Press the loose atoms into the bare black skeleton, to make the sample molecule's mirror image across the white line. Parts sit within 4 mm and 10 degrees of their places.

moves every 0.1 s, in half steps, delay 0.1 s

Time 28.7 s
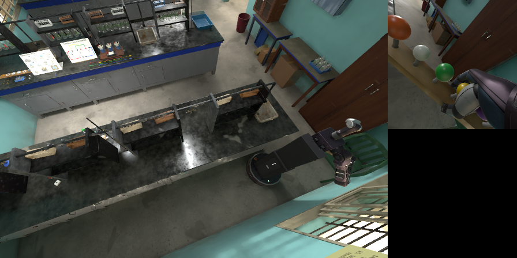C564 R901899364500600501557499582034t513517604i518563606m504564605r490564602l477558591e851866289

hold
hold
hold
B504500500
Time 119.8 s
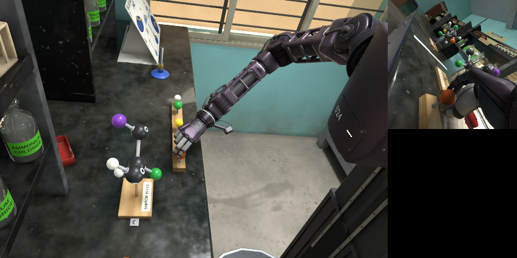C542 R515668406455586477456456421029t513516604i520558606m505557606r492534555l482533550e587598460

Rt501516496i499494498m500494497l501500498
Rt501514497l501500498
R500492497t501514497i499491498m500492498r500500498l501500498
R500480497m500493498r500500498
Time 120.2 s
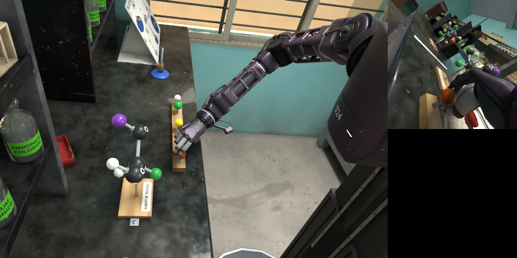C542 R515668406455586477456456421026t513519604i520559605m505558605r492534553l483533548e587598460

R500470497r500500498l500500498
R500468497
R500464497r499500498l500500498
R500454497
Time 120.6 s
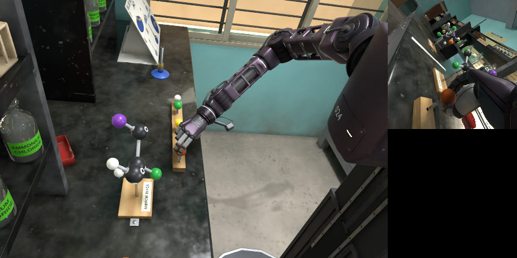C542 R515664406455586477456456421026t513519604i520558605m505557605r492534551l483533546e588595462

R500448500
R501442498t501515496r500501498l500501499
R501446498
R500452497498498499500
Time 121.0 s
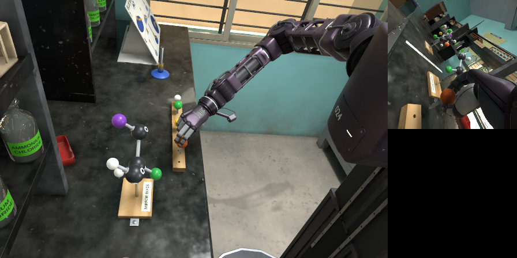C542 R515654406455586477456456421026t513519604i520558605m505557605r491534549l482533544e588588466

R500468497
R500482497
R500496497500500500500
hold
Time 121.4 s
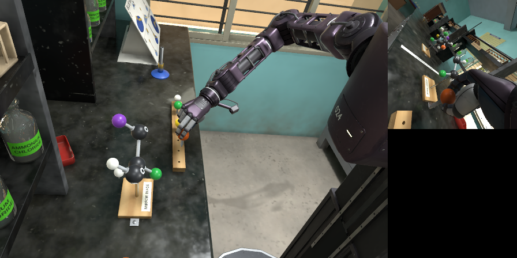C542 R515647406455586476457456421026t513519604i520558605m505557605r492535548l482534544e588583468

Rr500501499l500501499
B500501500
B499508500
B498520500
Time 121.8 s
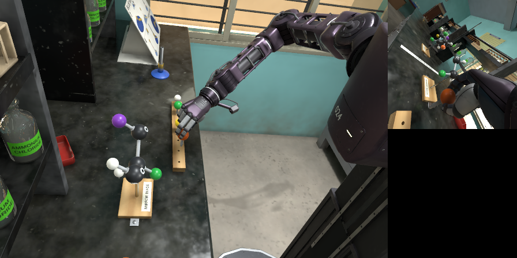C542 R515647406455586476457456421026t513519604i520558605m505557605r492535547l482535543e588583468

B496535500
B495547501
B494557501
B494562501
